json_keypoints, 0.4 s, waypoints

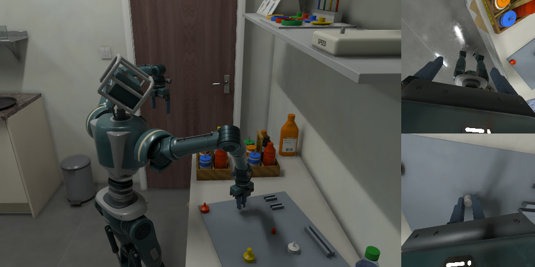R 366 -427 45, 0 0 -100, 98 -18 0, 18. L 334 114 415, 0 0 -100, 0 -100 0, 110. Base. Camera -643 -1172 982, 64 65 -41, 71 -71 -1
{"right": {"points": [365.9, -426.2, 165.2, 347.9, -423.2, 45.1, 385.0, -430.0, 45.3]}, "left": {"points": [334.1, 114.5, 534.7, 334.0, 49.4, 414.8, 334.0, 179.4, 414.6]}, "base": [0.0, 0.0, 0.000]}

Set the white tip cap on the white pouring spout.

{"right": {"points": [353.3, -509.4, 196.6, 343.9, -507.9, 76.6, 363.6, -511.5, 76.7]}, "left": {"points": [333.7, 114.1, 534.8, 333.7, 49.0, 414.9, 333.7, 179.0, 414.8]}, "base": [0.1, 0.1, 0.000]}
